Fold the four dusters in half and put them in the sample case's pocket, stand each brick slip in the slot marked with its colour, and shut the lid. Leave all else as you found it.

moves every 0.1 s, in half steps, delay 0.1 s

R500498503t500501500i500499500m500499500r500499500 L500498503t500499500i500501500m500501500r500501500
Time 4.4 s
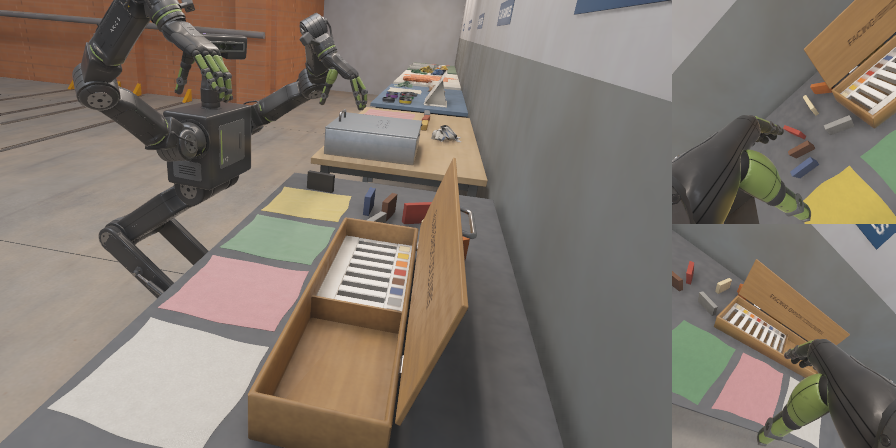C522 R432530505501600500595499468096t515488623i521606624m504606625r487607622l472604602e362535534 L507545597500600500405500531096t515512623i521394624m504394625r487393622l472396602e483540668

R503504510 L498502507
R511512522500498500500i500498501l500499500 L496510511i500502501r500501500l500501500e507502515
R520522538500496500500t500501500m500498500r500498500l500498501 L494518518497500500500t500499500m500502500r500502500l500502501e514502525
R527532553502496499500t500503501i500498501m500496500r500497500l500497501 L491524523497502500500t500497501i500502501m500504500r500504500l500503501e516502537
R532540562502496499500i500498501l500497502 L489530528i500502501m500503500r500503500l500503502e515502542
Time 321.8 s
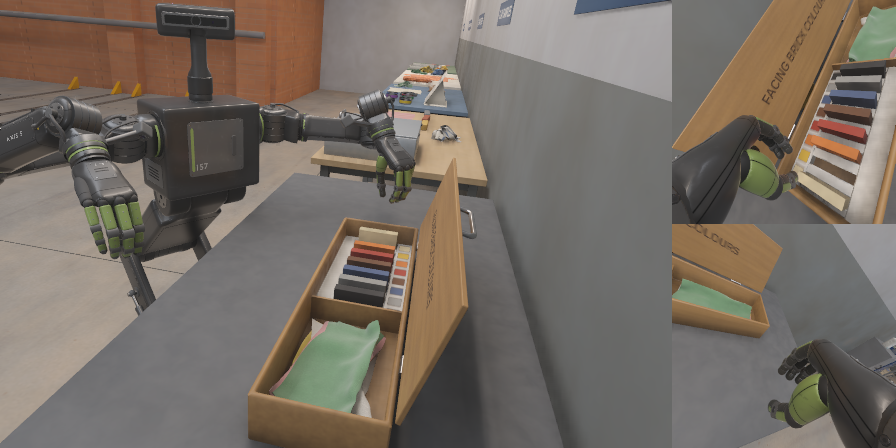C522 R422579422512598488568483429037t515521624i521573626m504573625r487573622l472575610e332566464 L538586522497600503433496574024t515473624i524434625m506433626r490460566l479461560e535566608

L507494515501470502500
L510494515501470502500
L510496515501472502500
L509498513501476502500
L506498510500480503500
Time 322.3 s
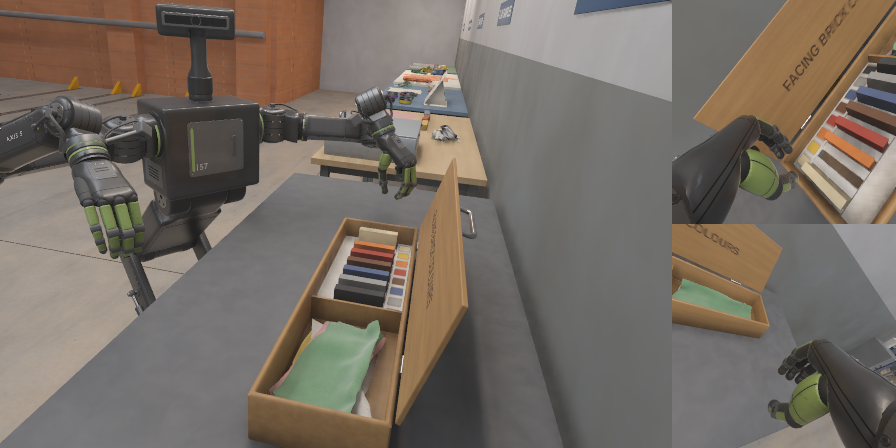C522 R422578422512598488568483429037t515521624i521573626m504573625r487573622l472575610e332566464 L541585525495600503415494553024t515473624i524434625m506433626r490460566l479461560e535565607

L504498507500486503500
L502498506500490500500
hold
hold
hold
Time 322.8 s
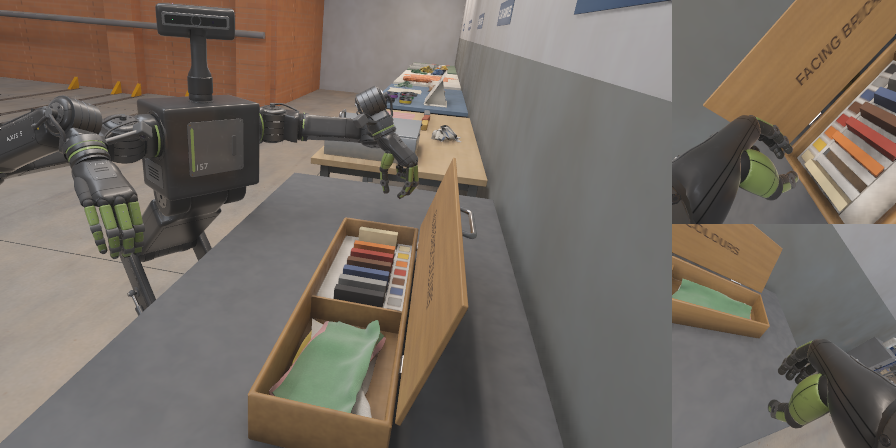C522 R422578422512598488568483429037t515521624i521573626m504573625r487573622l472575610e332566464 L542585527494600503410493542024t515473624i524434625m506433626r490460566l479461560e535565606

R500492503 L500492503e501488502
R500480503e500482500 L500480503e500476503
R500466503e500470500 L500466503e500464500
R500454503e502460499 L500456503e500458500
R500444503e503454497 L498444501e500450497
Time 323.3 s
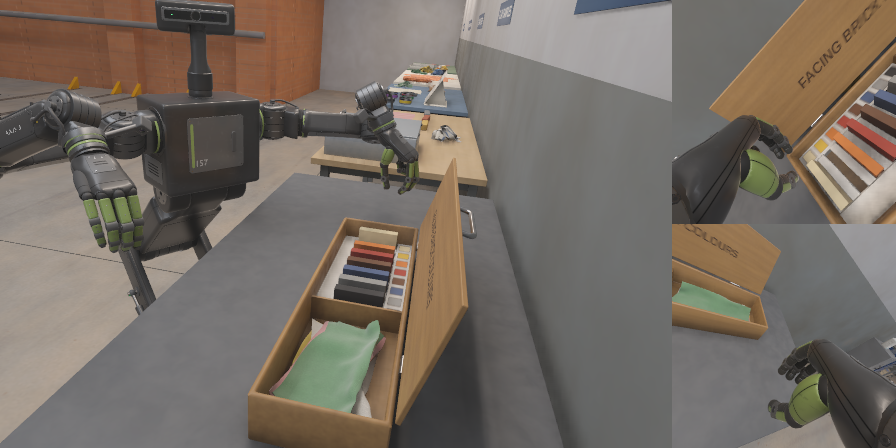C522 R422575422512598488568483429037t515521624i521573626m504573625r487573621l472575610e332563464 L542581527494600503410493542024t515473624i524434625m506433626r490460566l479461560e535560606

R500444503e503456497 L498444501e499452496
R498454501e502460499 L500454503e500460497
R498458501e502464499 L500460503e500462500
R500460503e502464499 L500462503e500462500
R500462503e502464499 L500462503e500464500
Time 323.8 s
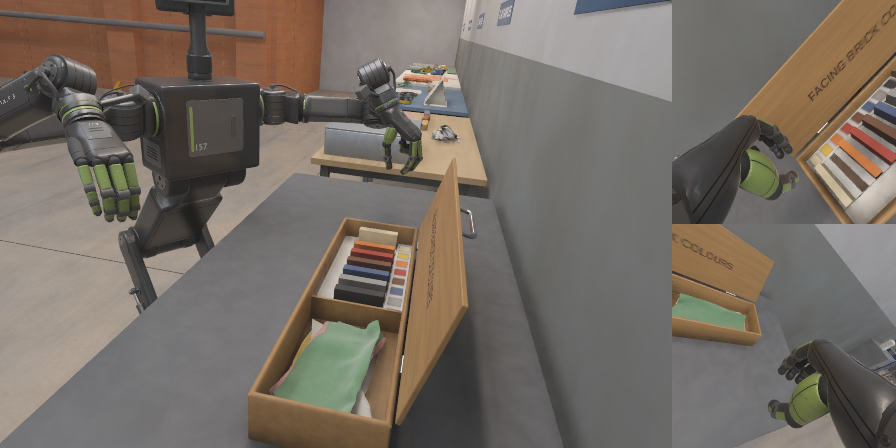C522 R422561422512598488568483429037t515521624i521573626m504573625r487573621l472575610e333550463 L542567527494600503410493542024t515473624i524434625m506433626r490460566l479461560e535546605

R500466503e500466500 L500466503e500468500
R500466503e500468500 L500466503e500468500
R500466503e500468500 L500466503e500468500
R500464503e500468500 L500464503e502468499
R500462503e500464500 L500462503e500464500
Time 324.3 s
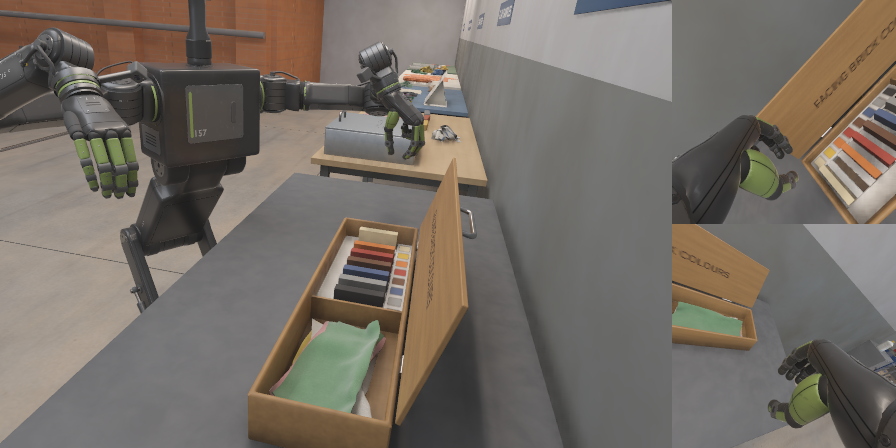C522 R422553422512598488568483429037t515521624i521573626m504573625r487573622l472575610e333542464 L542559527494600503410493542024t515473624i524434625m506433626r490460566l479461560e535539606

R500458503e500458500 L498458501e500458500
R498458501e498456501 L500460503e500458500
R500464503e497456503 L500466503e500462503
R498478504e497472503 L500480503e500474503
hold
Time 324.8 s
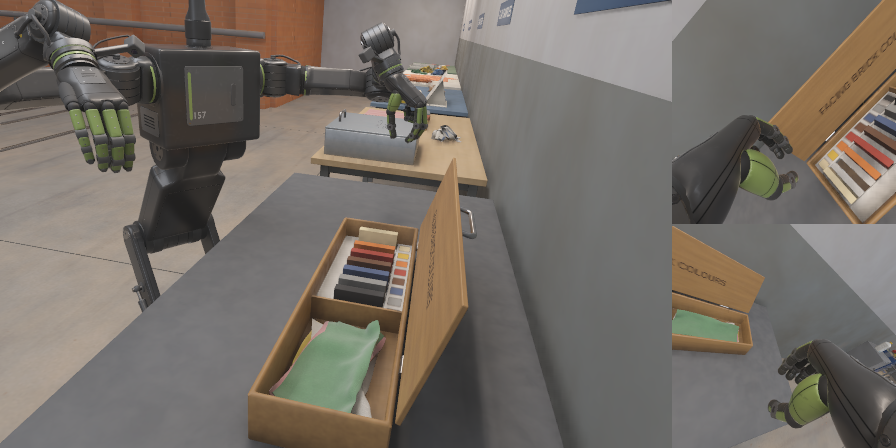C522 R422542422512598488568483429037t515521624i521573626m504573625r487573621l472575610e332530464 L542549527494600503410493542024t515473624i524434625m506433626r490460566l479461560e535527606

L498498504
hold
hold
hold
B501499500
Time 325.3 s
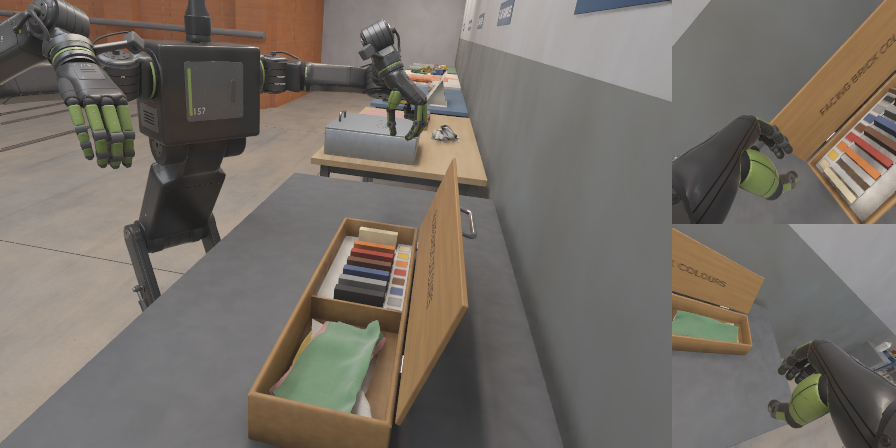C522 R422542422512598488568483429037t515521624i521573626m504573625r487573622l472575610e332530464 L542549527494600503410493542024t515473624i524434625m506433626r490460566l479461560e535528606

B505492500
B511483500
B518472500
R495504488 B525463500
B530456500
